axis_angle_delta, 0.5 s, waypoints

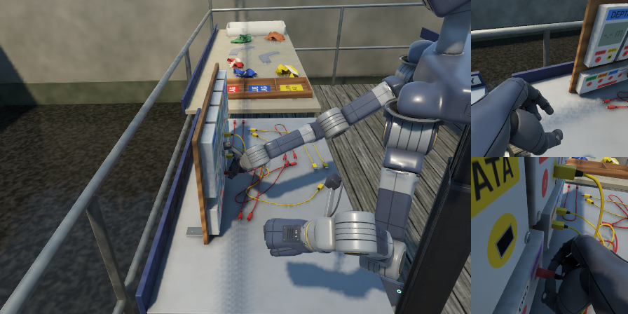R 648 73 67, 51 15 -85, 33 -94 3, 0, tips 15 37 106, 18 59 109, 6 45 63, -10 43 56, -22 42 51. L 298 462 245, 23 -57 -79, -94 -34 -3, 15, tips 15 -26 124, 15 -68 126, 7 -43 74, -10 -40 66, -22 -39 59. Base. Camera 125 1006 809, 40 -75 -53, -89 -45 -3

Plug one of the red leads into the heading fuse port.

right position: -0.6 -0.4 1.7; rotation: 0.18 -0.41 0.89 0.8; gripper: 0.9; thumb: 0.0 -0.8 0.1; index: -0.1 0.6 0.0; middle: 0.0 -0.1 0.2; ring: 0.0 0.0 0.1; little: 0.0 -0.1 0.1
left position: 0.1 0.1 -0.1; gripper: 1.5; thumb: 0.0 0.0 0.0; index: 0.0 0.0 0.0; middle: 0.0 0.0 0.0; ring: 0.0 0.0 0.0; little: 0.0 0.0 -0.1
base: 0.0 0.0 0.1
